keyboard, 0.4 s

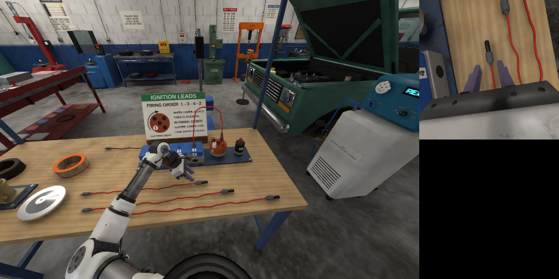R -91 577 442, 51 86 7, 12 1 -99, 34. Base. Camera 654, 0 62 79, 100 0 0

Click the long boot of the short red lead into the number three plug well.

> d14 f30 w2
